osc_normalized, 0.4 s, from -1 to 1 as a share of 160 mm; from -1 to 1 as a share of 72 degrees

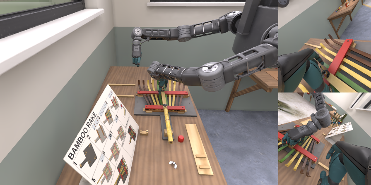R 665 -152 180, 0 0 -100, 0 100 0, 25, tips 16 19 106, 16 75 108, 6 43 74, -10 40 66. L 493 -54 47, -1 -1 -100, 50 87 -1, 53, tips 15 -1 124, 15 -93 125, 6 -43 74, -10 -41 66. Base. Camera 621 937 650, 3 -84 -54, -100 -4 0

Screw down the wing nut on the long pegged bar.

[0.000, 0.000, 0.000, 0.000, 0.000, 0.000, 0.48, 0.000, 0.000, 0.000, 0.000, 0.000, 0.000, 0.000, 0.000, 0.000, 0.000, 0.000, 0.000, 0.001, 0.002, 0.108, 0.000, 0.000, 0.000, -0.10, 0.000, 0.000, 0.000, 0.000, 0.000, 0.000, 0.000, 0.000, 0.000, 0.000, 0.000, 0.000, 0.000, 0.000, 0.000]
